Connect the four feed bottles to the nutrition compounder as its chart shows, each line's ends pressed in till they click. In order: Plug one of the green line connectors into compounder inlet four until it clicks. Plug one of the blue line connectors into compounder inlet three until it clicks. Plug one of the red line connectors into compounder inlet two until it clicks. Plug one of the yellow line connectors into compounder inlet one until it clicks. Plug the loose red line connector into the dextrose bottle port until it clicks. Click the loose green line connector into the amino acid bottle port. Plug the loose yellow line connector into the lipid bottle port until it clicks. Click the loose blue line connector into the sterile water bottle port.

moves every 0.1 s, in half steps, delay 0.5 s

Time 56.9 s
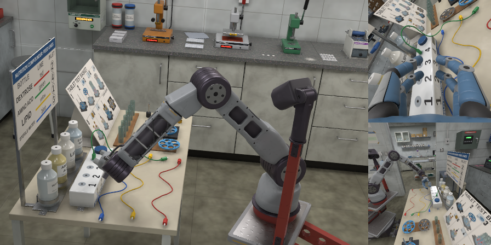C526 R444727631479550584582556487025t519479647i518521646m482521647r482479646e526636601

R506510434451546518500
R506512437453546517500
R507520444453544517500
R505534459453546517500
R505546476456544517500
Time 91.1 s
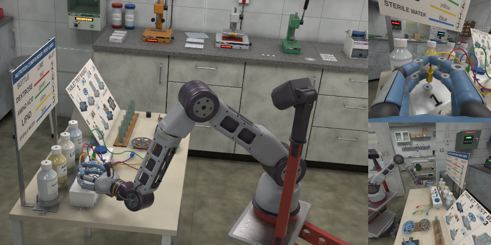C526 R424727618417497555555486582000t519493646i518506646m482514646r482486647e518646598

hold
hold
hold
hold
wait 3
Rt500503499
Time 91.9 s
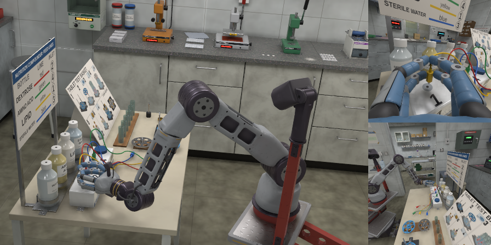C526 R424727618417497555555486582000t519493646i518506646m482514646r482486646e518646598

hold
hold
hold
hold
hold
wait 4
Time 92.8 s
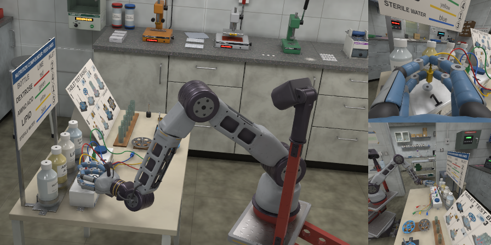C526 R424727618417497555555486582000t519493646i518506646m482514646r482486646e518646598

hold
hold
hold
hold
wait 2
R510492493492506497500
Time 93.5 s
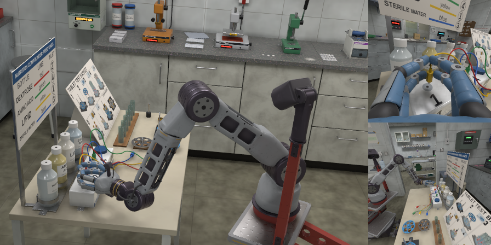C526 R424727618417497555555486582000t519493646i518506646m482514646r482486646e518646598

R523484487480512494500
R538476476468520489500
R548472472459526486500
R555466471455530484500
R556466480454530483500
R557464493454530483500
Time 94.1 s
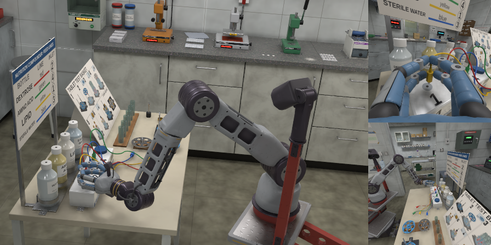C526 R425726618418499557556488582000t519493646i518506646m482514646r482486646e519645597

R556464505454530486500
R556472510454530486500
R555482512454530483500
R551504507454530483500
R545528501454530483500
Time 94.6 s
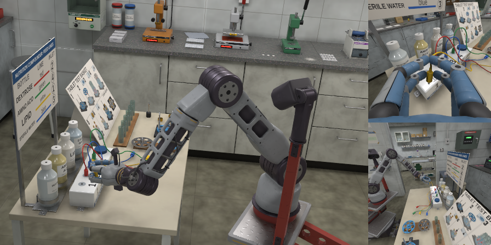C526 R438720612434530568573507568000t519493646i518506646m482514646r482486646e536630595

R541548497454528483500
R540556496454528483500
R540562493454530483500
R537564493452530484500
R530568497452530484500
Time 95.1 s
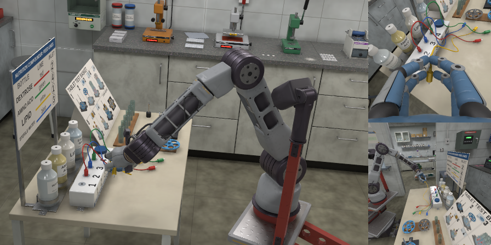C526 R454716614458566562590519540000t519493646i518506646m482514646r482486646e550618604

R521572502454528483500
R513574505457526486500
R507570504461524487500
R504556504473518492500t500512494i500484492m500483493r500516493
R500542503487508495500t500521488i500472482m500472485r500528484
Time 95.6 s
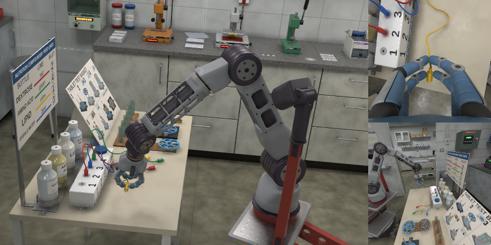C526 R465731611483592535599515507000t519493646i518506646m482514646r482486646e548618609

R501526501496502498500t499525485i500467477m500467480r500533480
R500518500t499523486i500468478m500468481r500532481
R500506500t499514492i500478487m500476488r500523488
Rt500497498i500499497m500494497r500506497
Rt500485501i500515501m500507501r500493501
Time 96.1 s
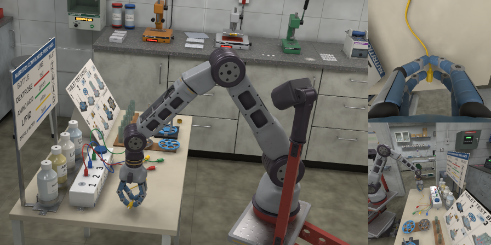C526 R469750611499600503598501481000t519494646i518505646m482514646r482487646e538623617

Rt500483501i500517501m500509501r500491501
Rt500486502i500514502m500509501r500491501
Rt500495501m500505501r500495501
Rt500500501m500501500r500499500
Rt500502500
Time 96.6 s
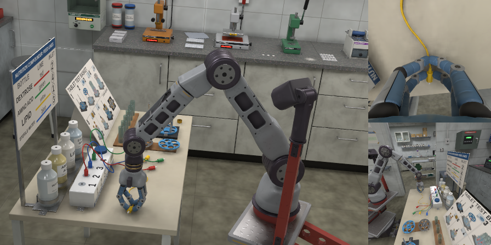C526 R469754611500600501598500480000t518494645i518505645m482513646r482487646e535625617

hold
R500496500
R500486500
R500474500
R500468500
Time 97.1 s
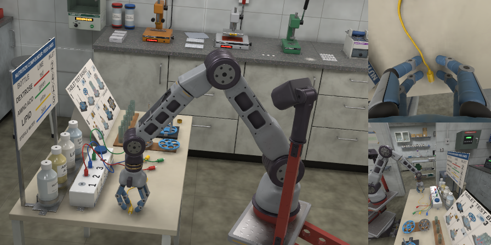C526 R469754611500600501598500480026t519478647i518520646m482522647r482478647e536625617

R500468500
R500480500
hold
hold
hold
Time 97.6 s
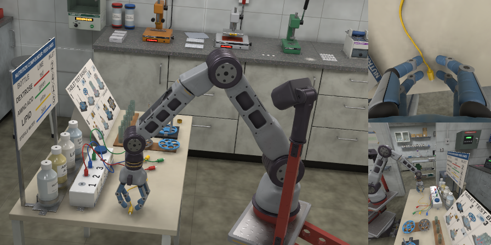C526 R469751611500600501598500480025t519479646i518520646m482522646r482479646e537624617

hold
R497508494506486497500
R495516489511474498500
R495526489509480497500
R499530496504492499500t500501500i500499500m500499500r500501500
R500530500t500505500i500496500m500495500r500505500
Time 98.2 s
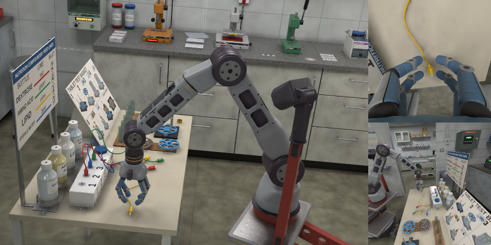C526 R469747611500600501598500480025t519479646i518520646m482522646r482479646e540622618

R501520499
Rt500505500i500496500m500495500r500505500
R500504500t500505500i500496500m500495500r500505500
Rt500505500i500496500m500495500r500505500
Rt500505500i500496500m500495500r500505500
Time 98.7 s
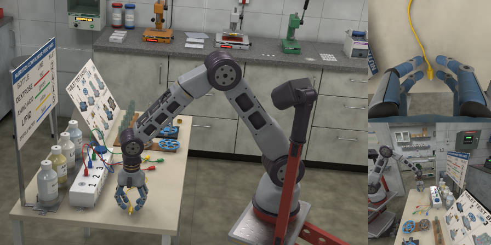C526 R468752609501600507600499493024t519480646i518520646m482521646r482479646e536625615

Rt500505500i500496500m500501500r500499500
Rt500505500i500496500m500501500r500499500
Rt500505500i500496501
Rt500505500i500496500
Rt500506500i500495500
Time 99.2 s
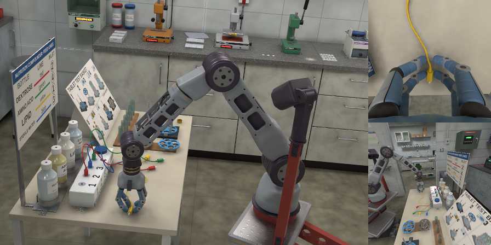C526 R468754609501600507600500493010t519488647i518514646m482515647r482485647e534626615

Rt500507499i500494499
Ri500493499
Rt500505498i500495498m500498500r500502500
Rt500514493i500482491m500485494r500515494
Rt500523486i500470482m500472486r500527486
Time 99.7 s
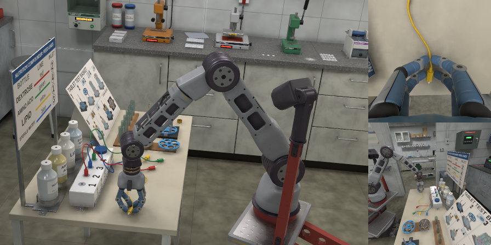C526 R468754609501600507600500493001t519493648i518510647m482516647r482485647e534626615

Rt500529482i500462475m500465480r500534480
R500500500
Ri500465477
hold
R500494500
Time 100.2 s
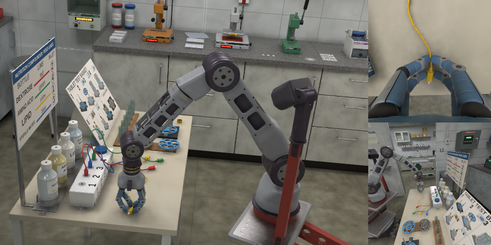C526 R468754609501600507600499493000t519494648i518510648m482515646r482487646e534626615

R500484500
R497470500504496502500t500525484
R490452501513490507500
R483438502525486512500
R476434504536480515500
R470436503542476518500
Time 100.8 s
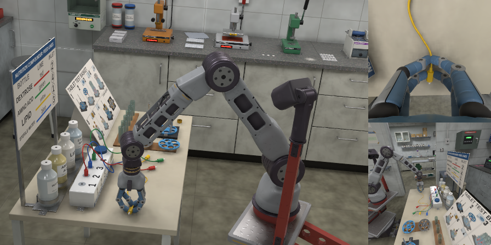C526 R468754609501600507600499493000t519497647i518508647m482514646r482488645e534626615

R467438503543474520500
R464446506543474520500
R457458510546474520500
R454466516546474520500
R451474516545474521500
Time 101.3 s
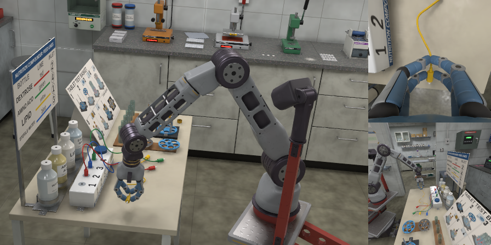C526 R464741610492597523600507504000t519497647i518507647m482514646r482488645e542622611

R453478517545474521500
R453480517543474520500
R453482517545474518500
R454486516545474521500
R454492513545472521500
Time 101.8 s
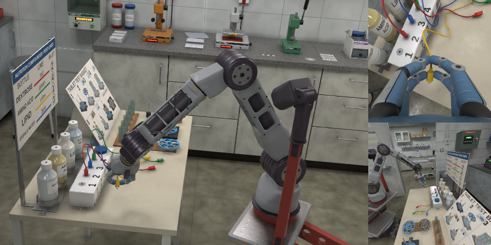C526 R453727614467578553593517533000t519497647i518507647m482514646r482488645e545621605

R454500510545472521500
R453512506545474521500
R453522503543474520500
R456528500540474520500
R465532500533478515500
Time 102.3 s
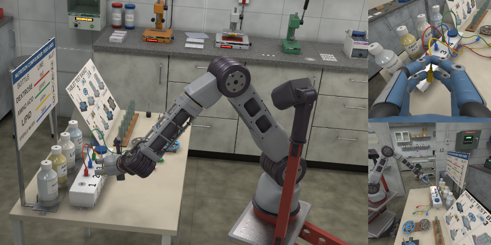C526 R440720618441545567579514560000t519497647i518507647m482514646r482488645e539626600

R476530501524486511500
R489524500511492506500
R499516501
R501506501501500501500
hold
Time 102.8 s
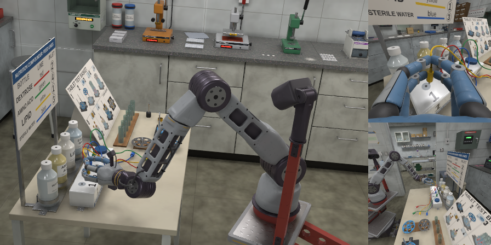C526 R427722619421506560560499580000t519497647i518508647m482514646r482488645e524639598

hold
hold
hold
R497508500
R494516500
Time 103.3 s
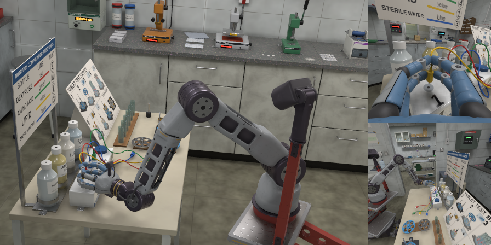C526 R424727619416495555555493583000t519497647i518507647m482514646r482488645e518646598

R496516501
R499512501
R500510500
R499512499
R500514500
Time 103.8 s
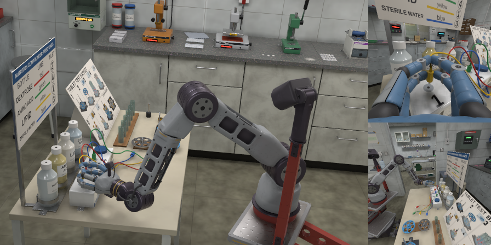C526 R424727619417495555555493583000t519498646i518507647m482514646r482488645e517647598

R500514500
R500512500
hold
hold
R500512500
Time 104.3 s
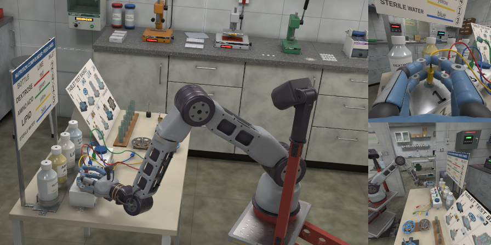C526 R423731619417495555555494583000t519498646i518507647m482514646r482488645e515650597

R501518499
R503522500
R503524500
R501518501
hold
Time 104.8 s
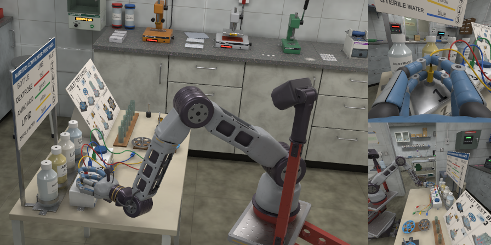C526 R423732619417495555555494583000t519498646i518507647m482514646r482488645e514651597

hold
R501510501t499521487i500469480m500469483r500529484
R501502501t499506494i500485491m500483492r500515493
Rt499488499i500506498m500500499r500497499
R499502501t500485500i500514500m500507500r500491501
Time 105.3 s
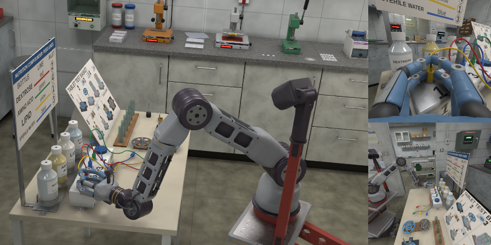C526 R423733619417494555555494583000t519498646i518507647m482514646r482489645e513652597

R499502501t500482501m500508501r500491501
Rt500489501m500508501r500492501
Rt500496501m500503501r500497501
hold
R501498499t500501500m500499500r500501500
R510498493
